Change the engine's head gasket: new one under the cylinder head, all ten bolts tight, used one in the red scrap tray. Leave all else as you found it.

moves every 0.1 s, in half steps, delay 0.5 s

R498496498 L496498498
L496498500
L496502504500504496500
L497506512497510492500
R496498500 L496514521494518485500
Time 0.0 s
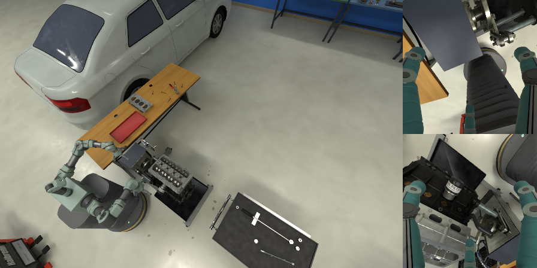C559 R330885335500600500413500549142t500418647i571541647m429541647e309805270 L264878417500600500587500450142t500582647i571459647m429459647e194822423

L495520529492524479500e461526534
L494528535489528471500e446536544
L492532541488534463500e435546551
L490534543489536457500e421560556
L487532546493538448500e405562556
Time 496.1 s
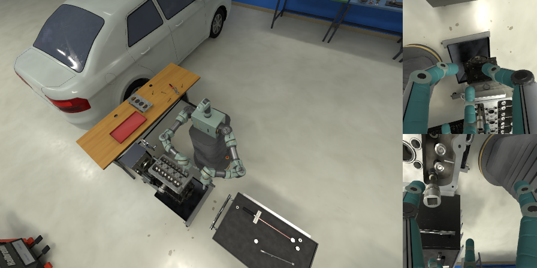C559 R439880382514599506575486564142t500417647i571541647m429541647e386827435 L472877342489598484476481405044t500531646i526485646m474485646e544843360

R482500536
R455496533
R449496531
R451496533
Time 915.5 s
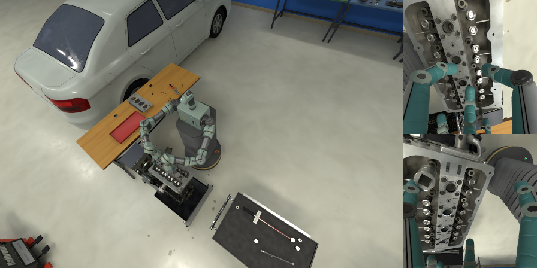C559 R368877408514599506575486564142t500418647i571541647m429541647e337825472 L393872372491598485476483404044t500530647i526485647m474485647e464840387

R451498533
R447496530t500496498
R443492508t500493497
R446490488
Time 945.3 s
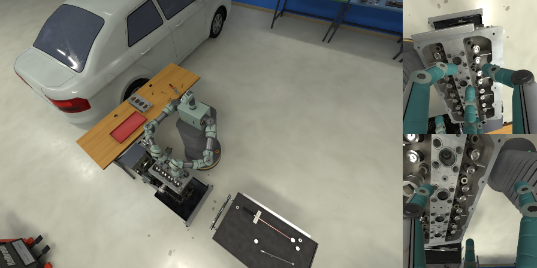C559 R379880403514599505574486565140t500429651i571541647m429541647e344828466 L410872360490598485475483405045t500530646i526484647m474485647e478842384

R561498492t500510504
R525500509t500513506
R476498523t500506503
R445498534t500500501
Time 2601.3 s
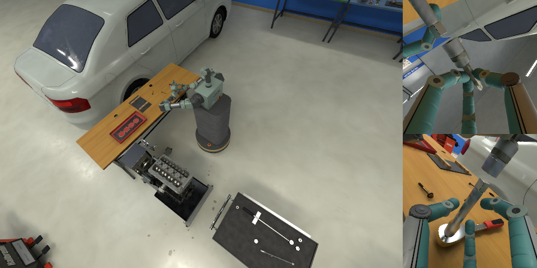C559 R377917677400509496496500600040t500472647i524514647m475514647e496886707 L376886674496498600400501496004t500514645i505494643m496494645e361859552

hold
hold
Rt500505500i496498500m503498500
Rt500506500i495497500m504498500
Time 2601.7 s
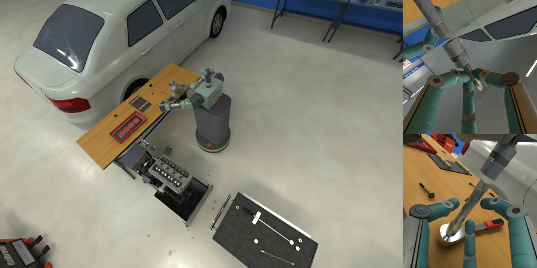C559 R378917677400509496496500600040t500472647i524514647m475514647e496886707 L377886674496498600400501496004t500514645i505494643m496494645e361860552

Rt500506500m504498500
Rt500506500i495497500m504497500
Rt500506500i495497500m504497500
Rt500506500i495497500m504497500
Rt500501500i495497500m504498500
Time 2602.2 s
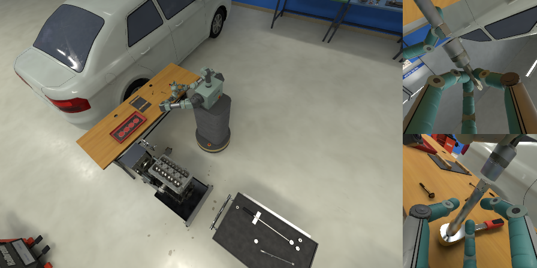C559 R378917677400509496496500600038t500473647i523514647m476514647e496886707 L377886674496498600400501496004t500514645i505494643m496494645e361860552

Rt500500499i495496499m505498500
Ri494496499m505498500
Ri495496499m505497500
Ri495496499m505497499
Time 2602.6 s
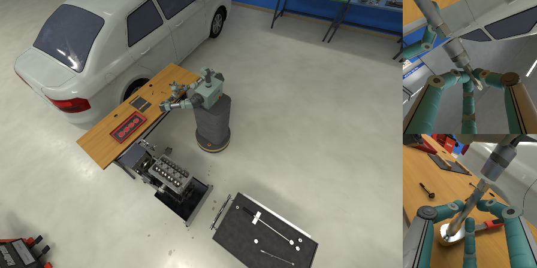C559 R378917677400509496496500600025t500481647i517510647m481511647e496886707 L377886674496498600400501496004t500514645i505494643m496494645e361860552

Ri495496499m505497499
Ri495496499m505497499
Ri495496499m504497500
Ri495496499m504497500
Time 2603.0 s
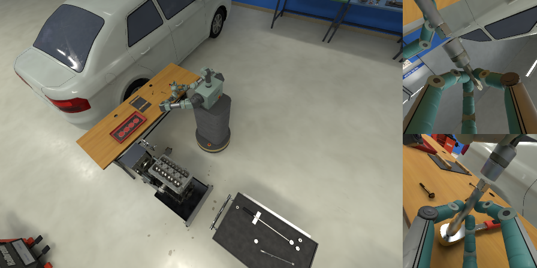C559 R378917677400509496496500600018t500480647i513508647m486509647e496886707 L377886674496498600400501496004t500514645i505494643m496494645e361860552

Rm504497500
Rt500507497i493494495m507495495
Rt500520490i478486482m522486482
Rt500522488i475485479m524486480
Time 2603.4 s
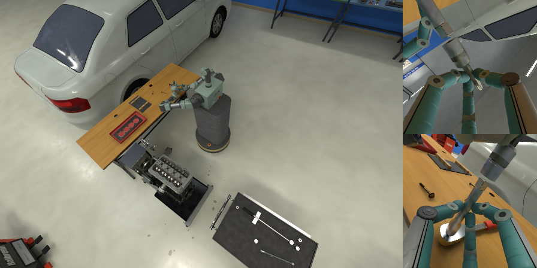C559 R378917677400509496496500600011t500480647i508506647m491506646e496886707 L377886674496498600400501496004t500514645i505494643m496494645e361860552

Rt500513493i480491485m519491486
Rt500510495i480492486m519493487
Rt500496503i499503502m501503502
Rt500498503m502503502
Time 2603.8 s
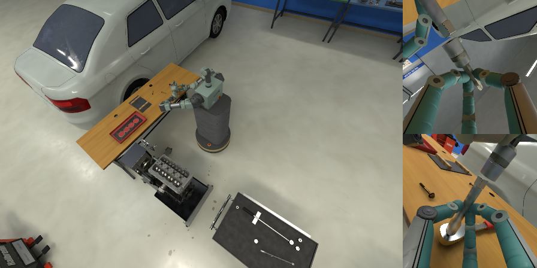C559 R378917677400509496496500600005t500482646i506503647m494504646e496886707 L377886674496498600400501496004t500514645i505494643m496494645e361860552

hold
Rt500502501
Rt500504500
Rt500504500
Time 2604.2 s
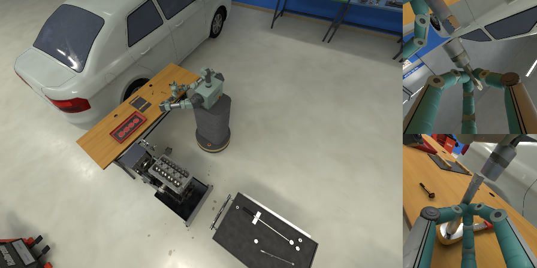C559 R378917677400509496496500600000t500489643i505499645m494499644e496886707 L377886674496498600400501496004t500514645i505494643m496494645e361860552

R504496500t500505500
Rt500505500m503499499
Rt500505500
Rt500504498i493496496m507496496
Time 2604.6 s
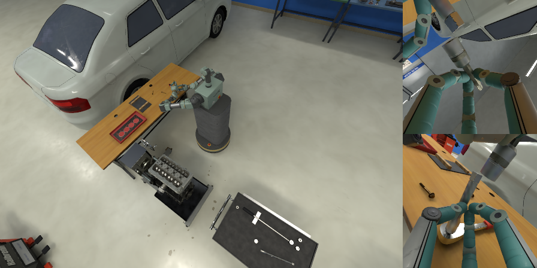C559 R378917677400509496496500600002t500487646i506502648m493503647e496886707 L377886674496498600400501496004t500514645i505494643m496494645e361860552

Rt500504498m508495496
R504496500
R508496499t500504498i493496496
R510496499m507496496
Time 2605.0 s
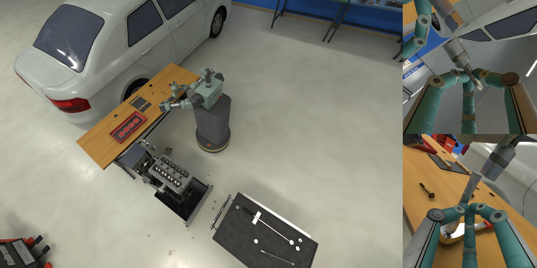C559 R378917677400509496496500600000t500491647i506503648m493504648e496886707 L377886674496498600400501496004t500514645i505494643m496494645e361860552

R510496499
R508496497
R508496499
R508498497m506496496
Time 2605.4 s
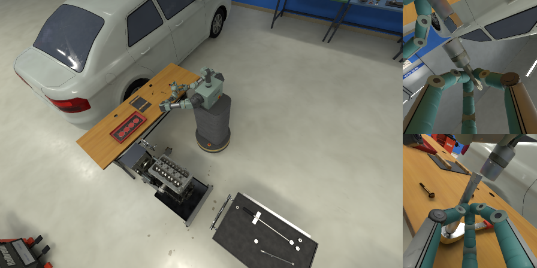C559 R378917677400509496496500600000t500492647i506503648m494503648e496886707 L377886674496498600400501496004t500514645i505494643m496494645e361860552

R510498499
R510496499
Ri494496496
R508496499
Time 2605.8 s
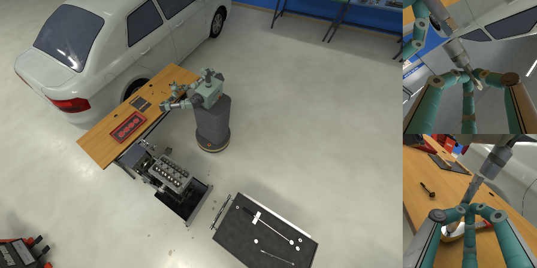C559 R379917677400509496496500600000t500492647i506503648m494503648e498886707 L377886674496498600400501496004t500514645i505494643m496494645e361860552

R508496499t500507496i490494494m510494494
R512496499t500508496i489494493m511494493
R514496499t500508496i488493493m512493493
R516496498t500509495i486493492m514492492
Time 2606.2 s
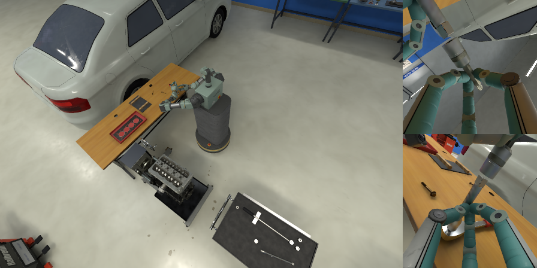C559 R381917677400509496496500600000t500492647i506503648m494503648e499886708 L377886674496498600400501496004t500514645i505494643m496494645e361860552

R516494498t500510495i485492491m515492491
R512496501t500511494i484491490m516491490
R508496499t500512494i483491489m517491489
Rt500508496i488494493m512493493
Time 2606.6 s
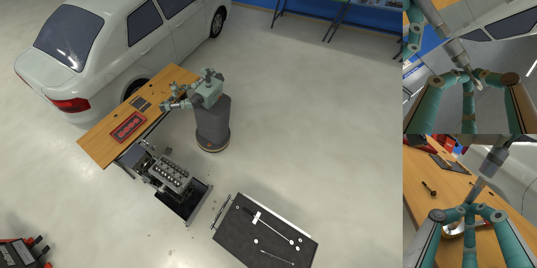C559 R382917677400509496496500600000t500492647i506503647m494503647e500886708 L377886674496498600400501496004t500514645i505494643m496494645e361860552

R502496498t500503498i494497496m506497496
Rm505497496
Rt500503498i494497496
L502498502
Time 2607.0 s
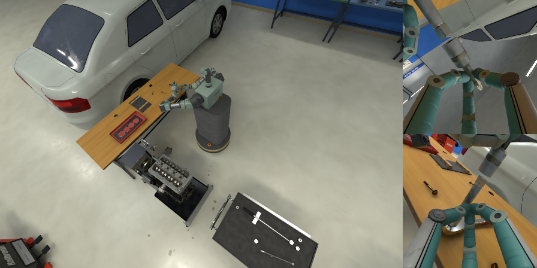C559 R384917677400509496496500600000t500493647i506503647m494503647e502886709 L377886674496498600400501496004t500514645i505494643m496494645e361860552

Ri495497497 L502500504
hold
L500500502
hold
hold
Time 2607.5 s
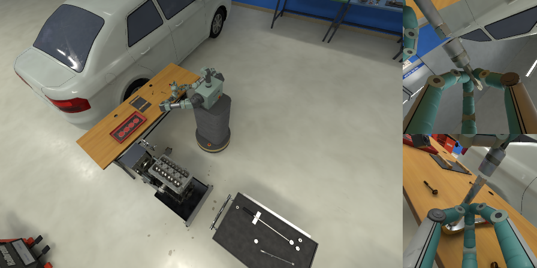C559 R384917677400509496496500600000t500492647i506503647m494503647e502886709 L377886674496498600400501496004t500514645i505494643m496494645e361860552

hold
L504498498
Rm505496497 L506500497
L506502497
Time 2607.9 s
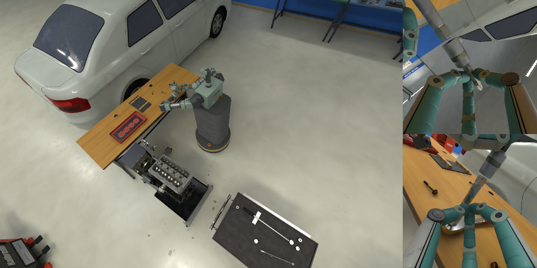C559 R384917677400509496496500600000t500492647i506503647m494503647e502886709 L377887675496498600400501496004t500514645i505494643m496494645e361860553

L504502498
L504502498
L502502500
L502504500
L502504500
L502504498
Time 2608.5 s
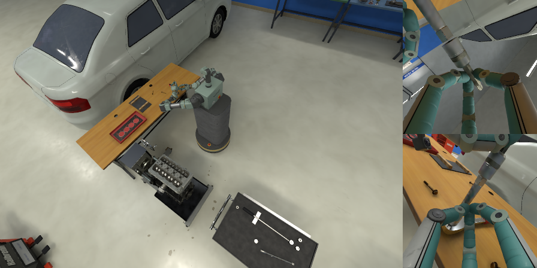C559 R384917677400509496496500600000t500492647i506503647m494503647e502886709 L377888674496498600400501496004t500514645i505494643m496494645e362861553

L502504498
L502504498
L502504500
hold
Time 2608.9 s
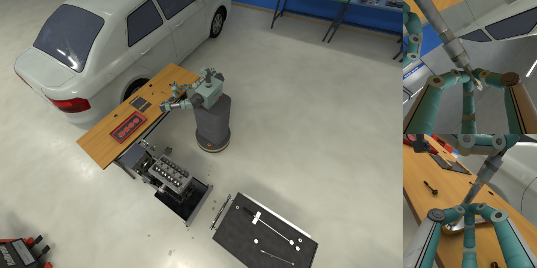C559 R384917677400509496496500600000t500492647i506503647m494503647e502886709 L377889674496498600400501496004t500514645i505494643m496494645e362862553

hold
hold
L502500498
L502504498
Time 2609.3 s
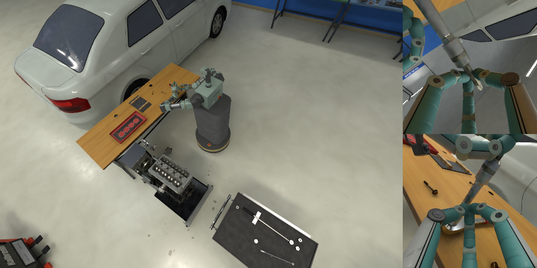C559 R384917677400509496496500600000t500492647i506503647m494503647e502886709 L377890674496498600400501496004t500514645i505494643m496494645e362863553

L502506498
L502506498
Ri495497497 L502508498
Rm505497497 L502510498
L504514500
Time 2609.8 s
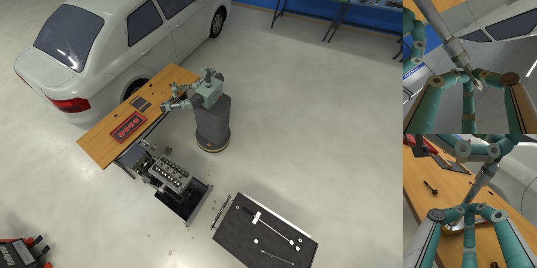C559 R384917677400509496496500600000t500492647i506503647m494503647e502886709 L377891675496498600400501496004t500514645i505494643m496494645e362863553

L504516500
L504518498i470520469
L502520498
hold
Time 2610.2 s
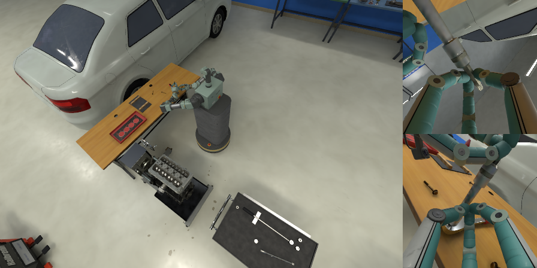C559 R384916677400509496496500600000t500492647i506503647m494503647e502886709 L377891674496497600400501496003t500515645i505495643m496495645e362864553

L504520498
Ri496497497
L504518498
hold
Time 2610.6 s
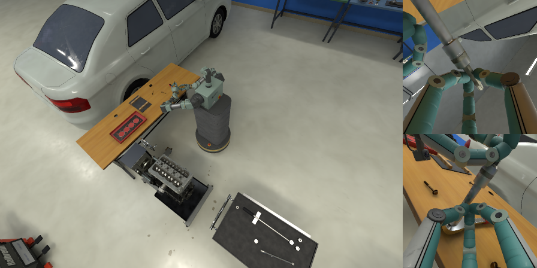C559 R385916677400509496496500600000t500492647i506503647m493503647e502886709 L377892675496496600400500496003t500515645i504495643m495495645e363866554

hold
L504512498
L504506498
L502502498
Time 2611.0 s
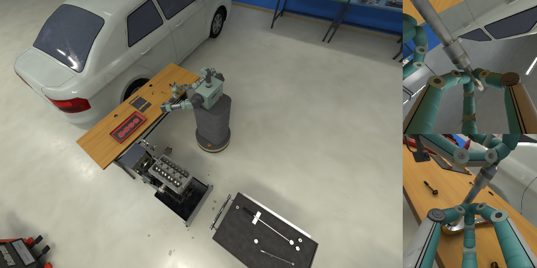C559 R384916677400509496496500600000t500492647i507503647m494503647e502886709 L377892675496496600400500496003t500514645i504494643m495495645e363866554

L502498498
L504494498
L504492498e498490504
L504490500e499490506
L502488500e499492506
Rm504497497 Le498494504
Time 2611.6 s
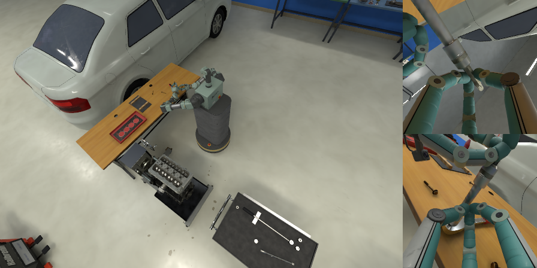C559 R384917677400509496496500600000t500492647i507503647m494503647e502886709 L377892675496497600400501496003t500514645i504494643m495495645e363865553

hold
hold
L504492498
hold
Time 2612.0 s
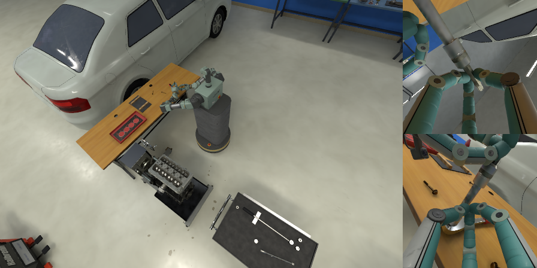C559 R384917677400509496496500600000t500492647i507503647m494503647e502885709 L377892674496498600400501496003t500515645i504495643m495495645e362864553

hold
hold
R512496499 L504496498
R522494500 L504500498
